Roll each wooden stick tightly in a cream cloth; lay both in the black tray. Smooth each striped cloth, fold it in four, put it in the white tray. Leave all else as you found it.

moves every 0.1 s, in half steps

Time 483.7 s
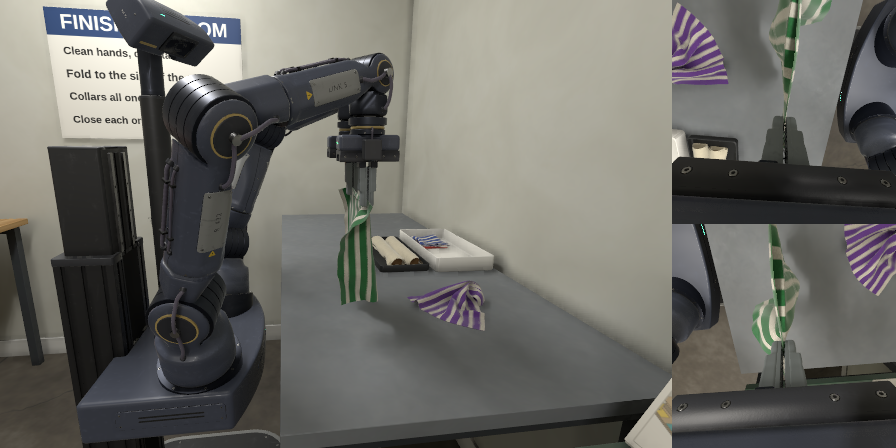C513 R516529421502600500599498514002e460493370 L511529458501600500401501486002e452491505

R543502466501500491500 L540504476501500489500
R547502463501500489500 L543504473502500489500
R550504460501500489500 L549502471502500489500
R549504458500500487500 L547504471503500490500
R548504460500500487500 L546506474503500490500
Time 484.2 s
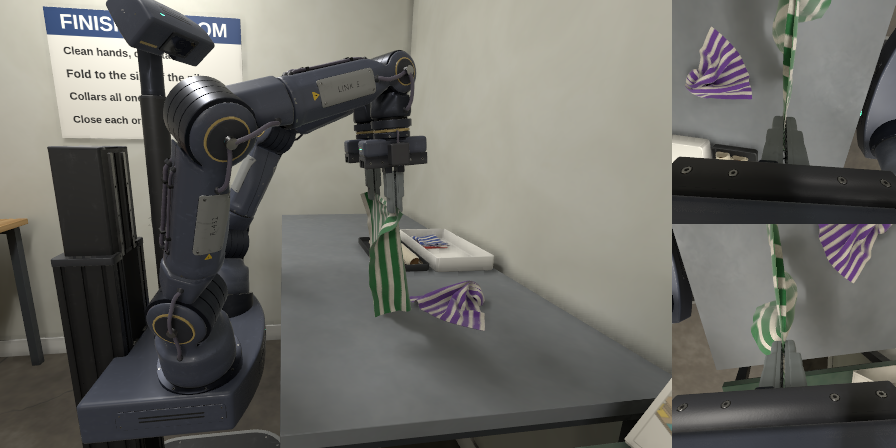C513 R529530412511599503598489515002e460494368 L523530449510599501402510486002e460494497

R553506457500502487500 L551506470502500489500
R557508455498502488500 L555508469504500486500
R553510459499500490500 L553510469504498488500
R547512463499500490500 L546512474503498490500
R535516471499502492500 L534518482502500493500
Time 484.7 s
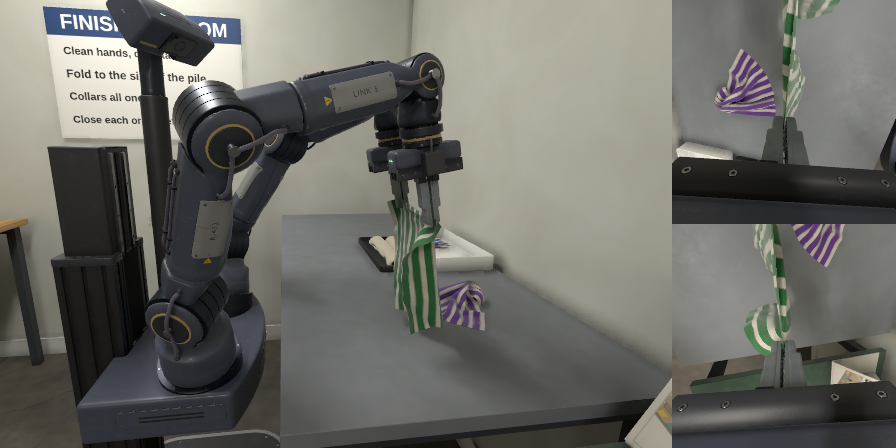C513 R543533401520598504597480515002e463495367 L538533439520598502403520486002e468500485

R517520482 L516522492502500495500
R501534491e496504489 L501532502
R492546494 L491544505501498502500
R484550495498500501500 L484550508
R476552498497500503500 L475552508501500504500
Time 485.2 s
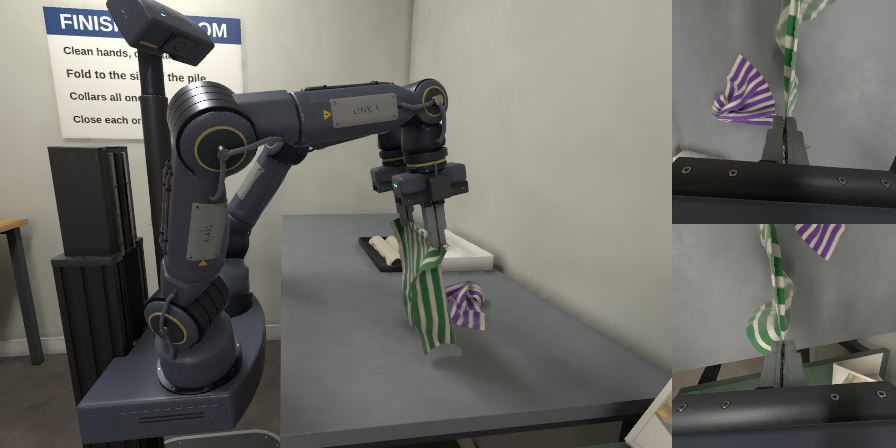C513 R544543399521598504597478514002e461496365 L539543437521598502403521486002e468500487

R465552501 L462552513501500504500
R453552505497502503500 L453552516
R448550507499502504500 L448550520501498504500
R446550510499500504500 L446550521499498504500
R448552507497500503500 L447552518499500504500
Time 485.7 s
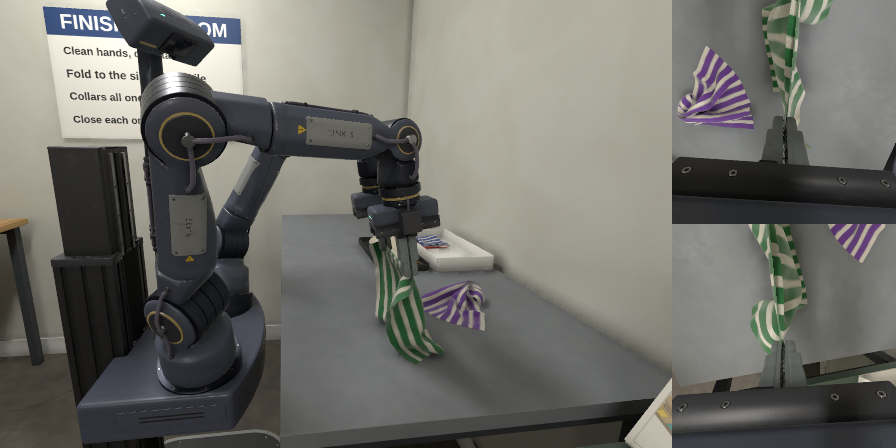C513 R533557402518598503597482514002e452493365 L527557439518598502403518486002e462495495

R449552507497500503500 L449552517501500504500
R451550506 L451552517501500504500
R451550506499502503500 L449552517501498504500
R453550505498502505500 L451548517502498506500
R453550505 L451550517
